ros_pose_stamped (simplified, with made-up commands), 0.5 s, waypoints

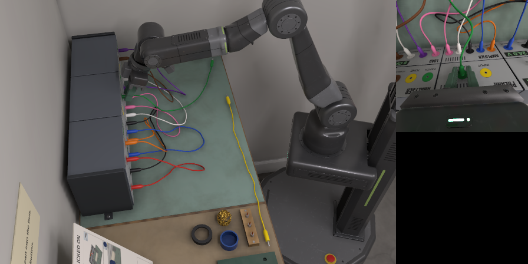R 704 165 148, 38 15 -91, -38 93 0, 21. Base. Camera 263 1071 1130, 15 -63 -77, -97 -22 -1
pose: {position: {x: 0.7040, y: 0.1646, z: 0.1479}, orientation: {x: -0.188, y: 0.960, z: 0.039, w: 0.205}}
gripper: {position: 0.0205}
base: {forward: 0.0000, left: 0.0000, turn_left: 0.000}

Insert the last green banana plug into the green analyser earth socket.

pose: {position: {x: 0.6625, y: 0.1289, z: 0.1817}, orientation: {x: -0.105, y: 0.973, z: 0.022, w: 0.205}}
base: {forward: 0.0003, left: 0.0001, turn_left: 0.000}
